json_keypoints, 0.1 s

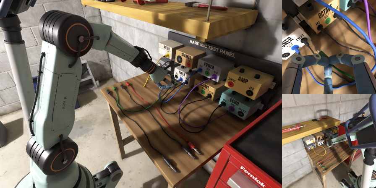R 577 66 72, 61 -34 -71, -78 -37 -50, 2, tips 0 -8 129, 9 2 133, -9 2 133. Base. Camera 96 -428 535, 40 70 -60, 84 -53 -6
{"arm": {"points": [503.2, 107.5, 157.6, 585.5, 70.1, 77.9, 568.4, 62.1, 67.0], "thumb": [0.0, -8.2, 129.3], "index": [8.5, 2.4, 133.0], "middle": [-9.4, 2.5, 132.9]}, "base": [0.0, 0.0, 0.000]}

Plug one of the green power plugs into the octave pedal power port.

{"arm": {"points": [533.3, 98.1, 145.1, 615.6, 60.8, 65.5, 600.1, 53.3, 55.4], "thumb": [0.0, -5.8, 128.3], "index": [-2.2, -1.3, 125.7], "middle": [1.7, -1.4, 124.8]}}
